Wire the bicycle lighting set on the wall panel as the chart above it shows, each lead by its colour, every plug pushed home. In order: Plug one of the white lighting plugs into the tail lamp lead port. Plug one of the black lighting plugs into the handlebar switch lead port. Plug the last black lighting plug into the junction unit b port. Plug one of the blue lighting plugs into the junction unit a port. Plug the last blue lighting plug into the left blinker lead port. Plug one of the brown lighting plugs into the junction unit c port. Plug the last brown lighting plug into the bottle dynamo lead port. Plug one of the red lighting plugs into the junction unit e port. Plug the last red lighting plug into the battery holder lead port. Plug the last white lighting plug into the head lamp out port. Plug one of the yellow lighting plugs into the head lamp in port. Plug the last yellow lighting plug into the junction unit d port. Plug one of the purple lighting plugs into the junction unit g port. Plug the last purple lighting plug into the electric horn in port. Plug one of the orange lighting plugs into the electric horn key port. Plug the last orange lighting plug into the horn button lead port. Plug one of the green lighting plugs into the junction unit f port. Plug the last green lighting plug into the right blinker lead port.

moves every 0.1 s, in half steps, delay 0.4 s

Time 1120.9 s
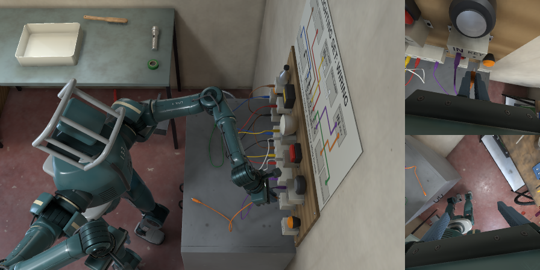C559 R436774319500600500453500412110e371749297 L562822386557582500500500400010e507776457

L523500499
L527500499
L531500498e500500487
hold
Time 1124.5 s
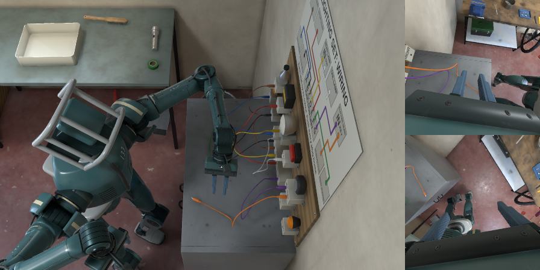C559 R436774319500600500453500412110e371749297 L511822391487582444403499523026e501790492

L475556521502570499500
L478558522502570499500
L481560524500570500500e516520454
L481560524500570500500e515518457
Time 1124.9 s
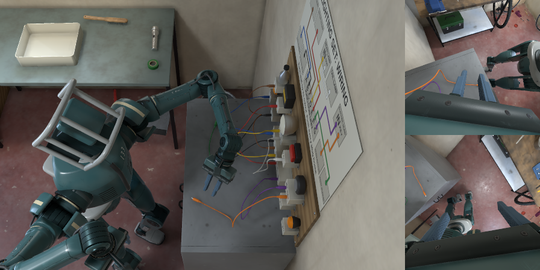C559 R436774319500600500453500412110e371749297 L503830394461582457426500567026e504794488

L483562525499570498500e513522451
L485564524499568498500e510522456
L486576526500566500500
L484586527500562500500
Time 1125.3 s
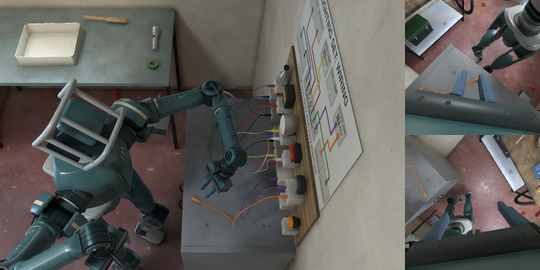C559 R436774319500600500453500412110e371749297 L498842399445582482468499595026e507799479

L487582523499552498500
L489568518499538498500
L496546512499524498500
L498526507500512500500
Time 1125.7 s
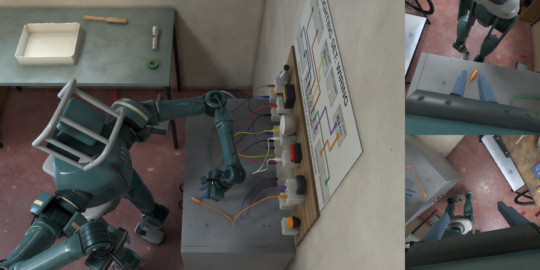C559 R436774319500600500453500412110e371749297 L494857404443581510516500599026e509805470

L499510503
hold
hold
hold
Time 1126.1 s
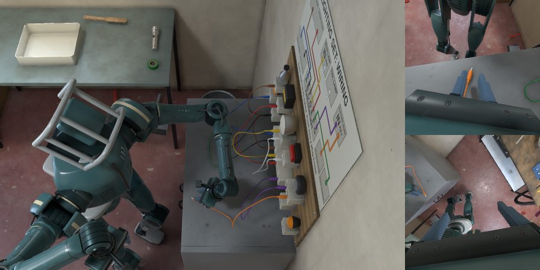C559 R436774319500600500453500412110e371749297 L492870407447582523540500592026e509810466

L495518498500502500500e500504494
L489536498500504500500e500510487
L489542498500504500500
L496534499
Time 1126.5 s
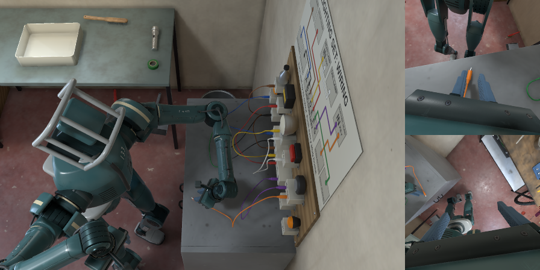C559 R436774319500600500453500412110e371749297 L492870408447581524541500591026e509810466

L500526500
L500518500
hold
L500506500
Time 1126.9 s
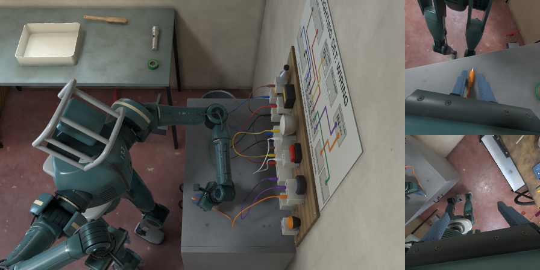C559 R436774319500600500453500412110e371749297 L491878407448581525543500590026e509813464

L500506500498500501473
hold
hold
hold
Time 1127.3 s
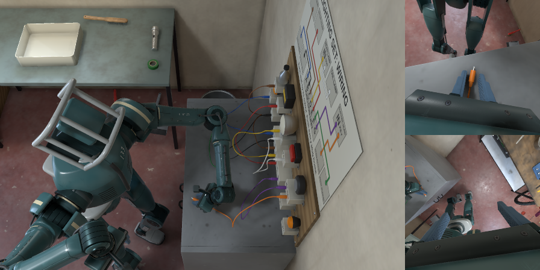C559 R436774319500600500453500412110e371749297 L491879407448581525543499590027e509814464

hold
hold
hold
hold
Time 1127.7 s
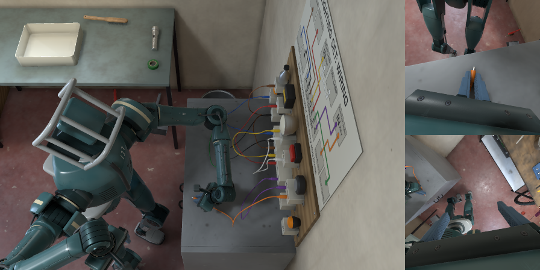C559 R436774319500600500453500412110e371749297 L491879407448581525543500590010e509814464

hold
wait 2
L501482497500494500500
L506456494500486500500
L510424492499468498500
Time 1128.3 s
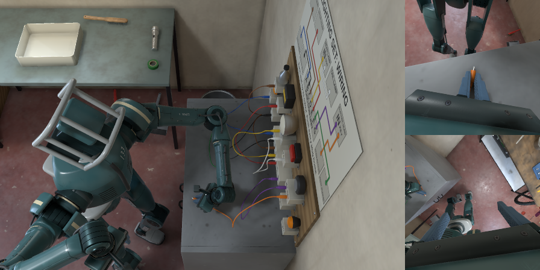C559 R436774319500600500453500412110e371749297 L491879407448582525543500590010e509814464

L509406490499450498500e499456547
L507406489499438498500e495452559
L505414490499432498500
L505424490500430500500
L507430489502430499500
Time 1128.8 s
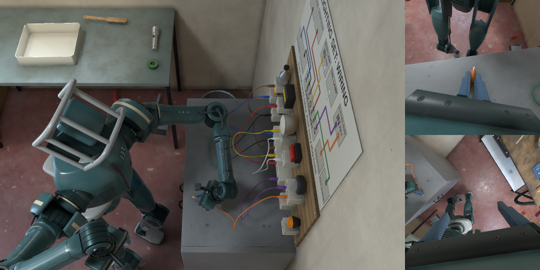C559 R436774319499600500453500412110e371749297 L492869406445582516528500596010e509808471

L511444490502430499500
L513454489500430500500e476476555
L514464491500430500500
L516468492502432499500
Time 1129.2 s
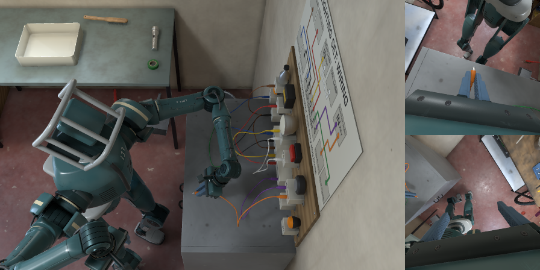C559 R436774319499600500453500412110e371749297 L493853404445583492485500599010e507802481

L517468494502432499500
L519468494502430499500
L520472495500430500500
L521476495500432500500
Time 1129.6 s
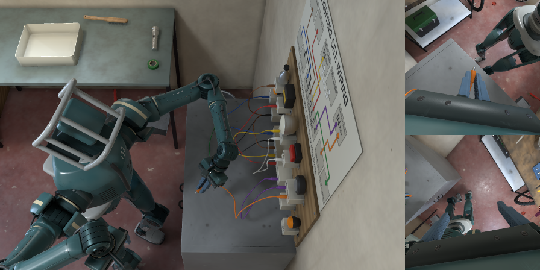C559 R436774319500600500453500412110e371749297 L497842402459584465434500575010e500797495

L524484496501432502500
L527492497501430502500e490488514
L529500499498430501500e492488509
L532502500498430501500e498488501
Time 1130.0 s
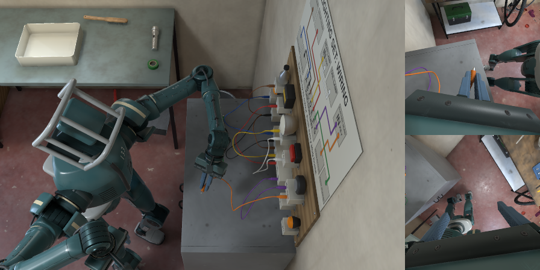C559 R436774319499600500453500412110e371749297 L501835401482585450406500534010e496795502

L532504502498430501500
L532502502498430501500
L532504502498430501500
L533504504498430501500
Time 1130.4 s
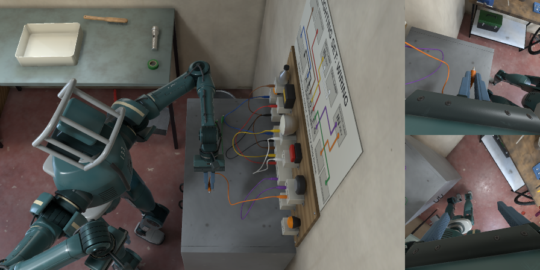C559 R436774319500600500453500412110e371749297 L507834401509585448401500484010e494792503

L540508505500430500500
L546512505500430500500e527486449
L555516507499430498500
L563518506499430496500
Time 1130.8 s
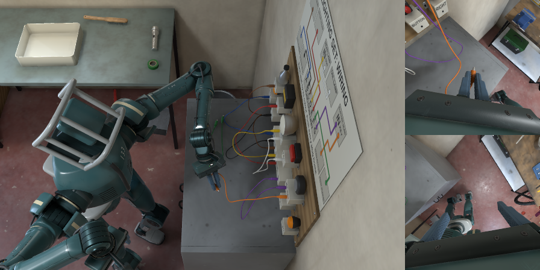C559 R436774319500600500453500412110e371749297 L513834401531584456418500443010e497791500

L575526504499432498500
L587532502499440498500
L600538495499460498500e515510457
L605540492499480498500
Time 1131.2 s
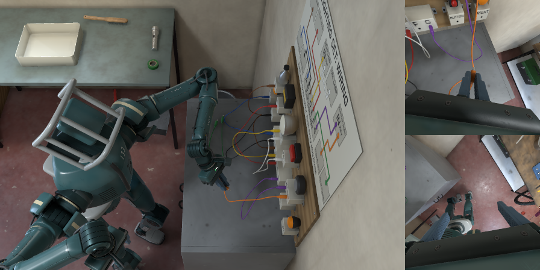C559 R436774319500600500453499412110e371749297 L524837403552583479462500407010e504789487

L595536493
L576530495
L561522492499500498500
L548516486
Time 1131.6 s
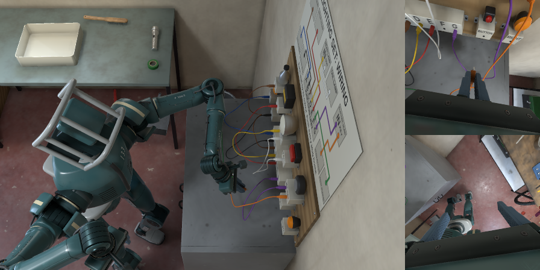C559 R436774319500600500453500412110e371749297 L543844403557582500498501400010e507792477

L530512477
L516508473
L505510471
L502514474e504500473
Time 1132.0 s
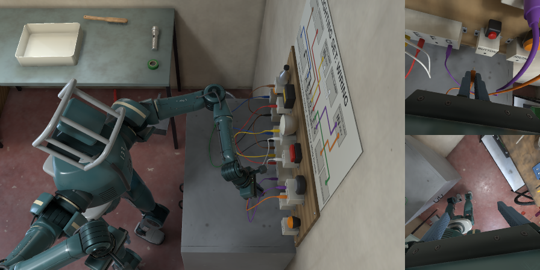C559 R436774319500600500453500412110e371749297 L558850403557582501501501400010e509795473

L500516481
L500514487
L499512496
hold
